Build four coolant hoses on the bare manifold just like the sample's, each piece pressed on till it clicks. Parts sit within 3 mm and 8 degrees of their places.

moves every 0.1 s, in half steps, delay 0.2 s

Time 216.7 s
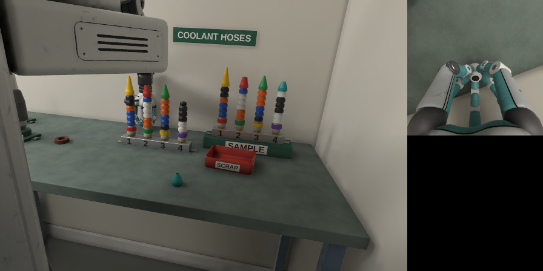C519 R437580525500600500508500600018t500484646i517495646m510514646r490513646l484495646e444461440

R526432467500498500500
R535426454500496500500
R542420447500494500500
R544418445500492500500t500527481i462512468m476469468r525467466l535512470
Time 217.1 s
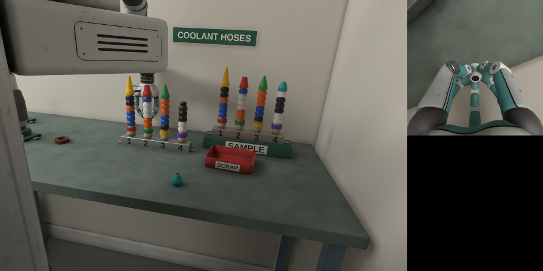C519 R442566519500600501506499600018t500484646i517495646m510514646r490513647l484495646e446441438

R544418445498492500500t500530477i459513462m474466461r527465460l538513464
R544420445498492500500t500533474i456514456m473463456r528462454l541514459
R546420444498492500500t500534472i455515453m472462453r529461451l542514456
R546420444498492498500
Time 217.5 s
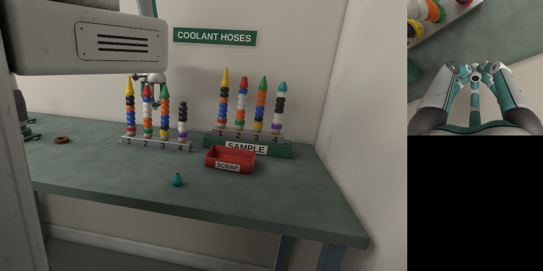C519 R452549507499600501500499600018t500484646i517495646m510514646r490513647l484495646e451419430

R546420444498492498500
R548422442500492500500
R547424440500492500500
R553436435498492500500
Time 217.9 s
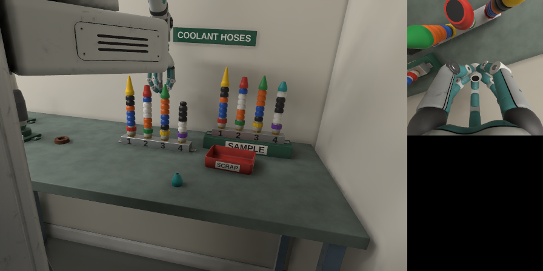C519 R461534497500600501495499600018t500484645i517495646m510514646r490513646l484495646e455406422

R558452429498490500500
R562476424498490500500
R561496422500490498500
R553524435500492498500t500532474i457514457m472464456r528463454l540514460
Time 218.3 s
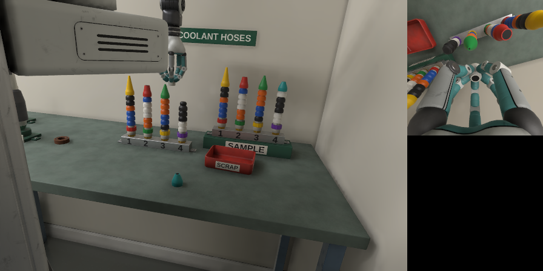C519 R475522481499600500487499599018t500484645i517495646m510514646r490513646l484495646e461391406

R539544451498494500500t500527480i462513466m475468465r526467464l535513469
R525548469t500525483i465512471m476471470r524469468l532512474
R514540482i464512471l533511473
R505520491
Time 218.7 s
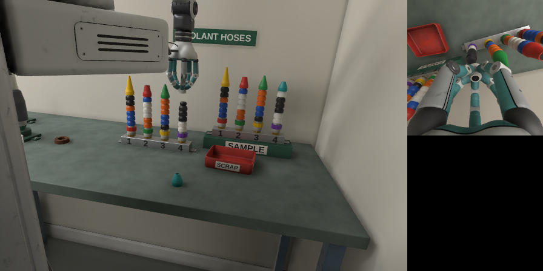C519 R484530470499600500483500598018t500484646i517495646m510514646r490513647l484495646e466391405

hold
hold
R500508496502500498500
R500518496
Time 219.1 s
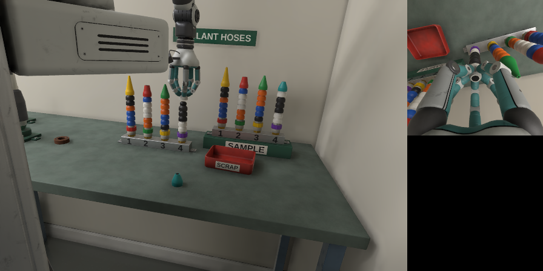C519 R484533469499600500483500598018t500484646i517495646m510514646r490513647l484495646e466392406

R500520496m476470469l532512473
R500516496
R500514496
R500514496
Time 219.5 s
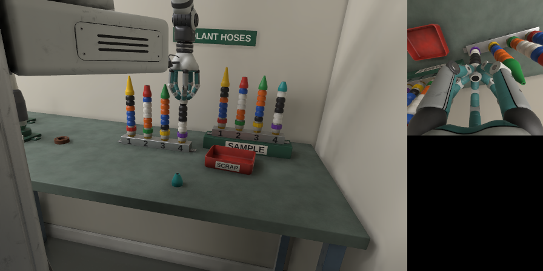C519 R484537469500600500482500598018t500484646i517495646m510514646r490513647l484495646e467394408

R500522496t500527481i463513468m475469466r526468465l534513471
R500530496t500530477i459514462m473466460r528465458l538514465
R499532494t500533473i456514456m474463456r528462454l542514458
Rt500534471i455514454m473462453r529461451l543514455
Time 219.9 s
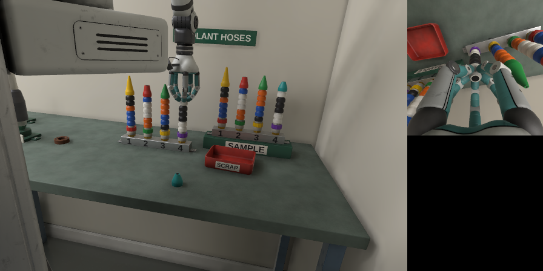C519 R484538469501600501483499598018t500484646i517495646m510514646r490513647l484495645e467395409

hold
hold
R499512494
R499498494
R500494496
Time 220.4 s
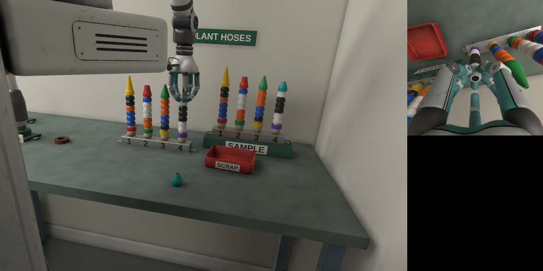C519 R484538469501600501483499598018t500484645i517495646m510514646r490513647l484495645e467394409

hold
Rt500533474i457514457m474464457r528463455l541514459
Rt500533473i456514456r528462454l541514458
Rt500520485i467510473m480473473r521471471l531510474
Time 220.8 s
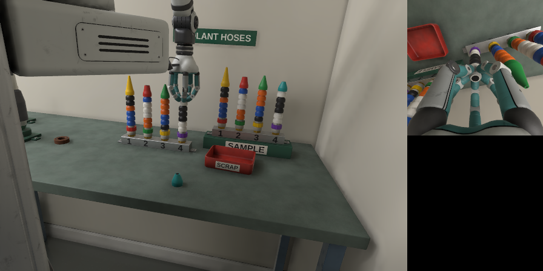C519 R484538469500600501483499598018t500484645i517495646m510514646r490513647l484495645e467394409

Rt500490497i502499497m502503498r499501497l495498498
Rt500487496i509497499m506508499r494508499l491497499
Rt500487495i510498499l490498499
Rt500487500i510498499m506508499r495509499l490498499
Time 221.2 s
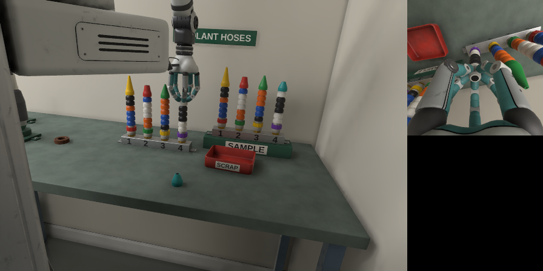C519 R484538469500600501483500598025t500477642i518494644m511516644r488515645l481493644e467394409

Rt500496503i509497501m505508501r495509501l490497501
Rt500500505i505498502m503504502r497505502l495498502
Rt500503504i502499503l498499503
Rr500500501l501500502
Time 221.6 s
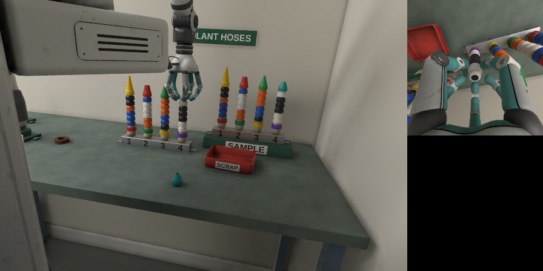C519 R484537469500600500482500598047t500468644i529491645m518525645r482525646l470490645e467394409

hold
hold
hold
R502474496t500498500i502499500m501502500r499501500l498499500
R501452490
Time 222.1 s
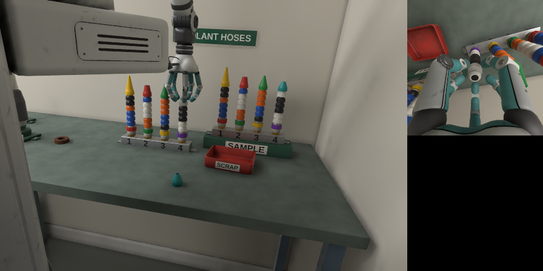C519 R484537469500600500483500598046t500470646i529491647m518525646r482525647l471490647e467394409

R501446470t500498500
R502458445500498500500l499500500
R503496421500496500500
R503538407500494500500
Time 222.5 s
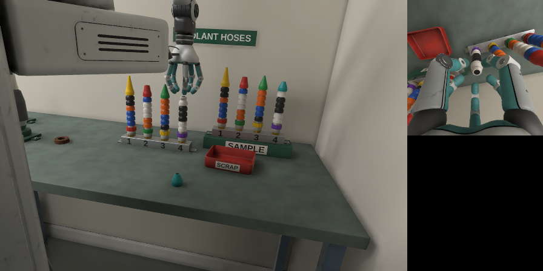C519 R484528463500600501482500598050t500467646i531490647m519527646r481526647l469490647e465387400

R503562407498494500500
R504570411498494500500
R502572411500494500500
R502570411500496500500
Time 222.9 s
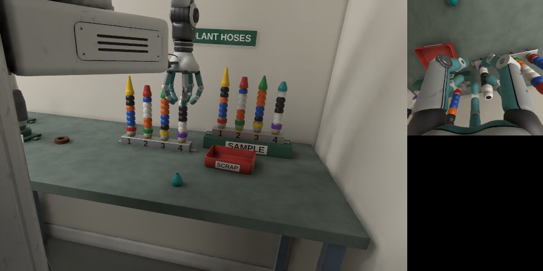C519 R485537446500600500478500598050t500467646i531490647m519527646r481526647l469490647e467386398

R504570411500496500500
R504570411500494500500
R504572411500494500500
R502570413500494500500
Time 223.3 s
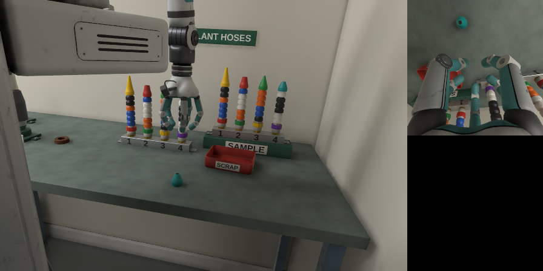C519 R486555425500600500474500596050t500467646i531490647m519527646r481526647l469490647e476393404

R501564421
R502556431502498500500
R502546449500498500500
R500536468
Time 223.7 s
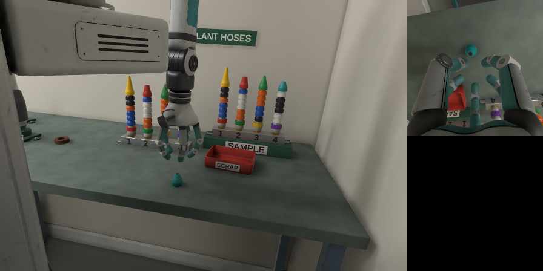C519 R486568410500600500471500596050t500467646i531490647m519527646r481526647l469490647e485402409

R500520484
hold
hold
R500518496t500501500i498501500m499499500r501498500l502501500
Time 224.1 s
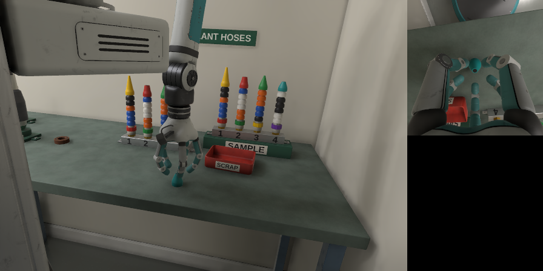C519 R486575404500600500470500595050t500467646i531490647m519527646r481526647l469490647e493411412

R500538496t500504500i495502500m497496500r503496500l505502500
R502544498i495502500r503496500
R502540498t500504500i494502500m497496500r503496500l505501500
R500524496t500504500i494502500m497496500r503495500l505501500
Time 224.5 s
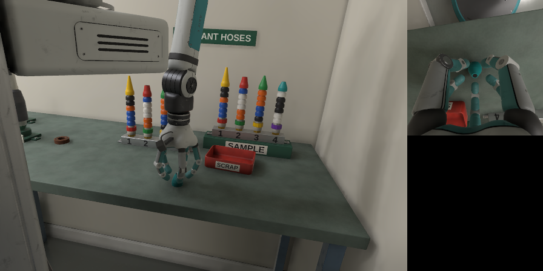C519 R486582404500600500470500595043t500470646i528491647m517524647r483523647l472491647e495418415

Rt500504500i494502500m497496500r503495500l505501500
Rt500504500i494502500m497496500r504495500l505502500
Rt500504501i494502500m497496500r504495500l505502500
Rt500504500i499500499m497496500r501499499l505502500
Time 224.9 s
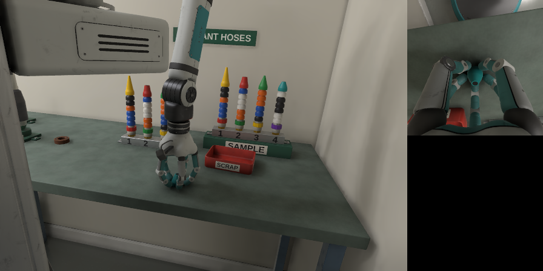C519 R486585404500600500470500596033t500475646i522493647m514520647r486519647l477492647e496422417

Rt500505500m497496500l501500499
Rt500505497i490503495m496494496r506492495l508503495
Rt500513493i477507488m489484489r514481488l520507488
Rt500521487i468510480m483475480r520473480l530510480
Rt500522486i467511477m482474478r520472477l532510478
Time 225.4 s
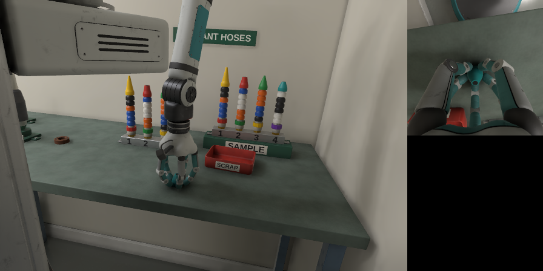C519 R486585404500600500470500595028t500478647i521493647m513518647r487518647l479493647e496422417

R500496498r520473478l531510479
R500476502m481475479
R501454508t500521487
R499440526l530509479
